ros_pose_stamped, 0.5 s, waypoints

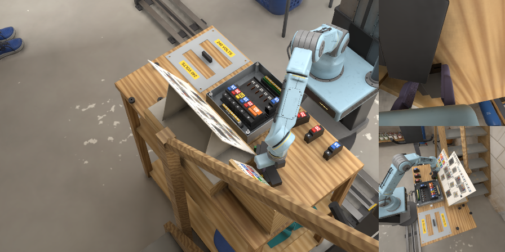R 595 267 21, 1 0 -100, -95 32 -1, 39. Base. Camera 1255 812 1613, -27 -47 -84, -81 59 -6
pose: {position: {x: 0.5947, y: 0.2667, z: 0.0215}, orientation: {x: -0.585, y: 0.811, z: -0.002, w: 0.004}}
gripper: {position: 0.0392}
base: {forward: 0.0000, left: 0.0000, turn_left: 0.000}

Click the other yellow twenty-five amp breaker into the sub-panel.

pose: {position: {x: 0.5433, y: 0.3047, z: 0.0335}, orientation: {x: -0.530, y: 0.848, z: -0.001, w: 0.003}}
gripper: {position: 0.0299}
base: {forward: 0.0000, left: -0.0002, turn_left: 0.000}
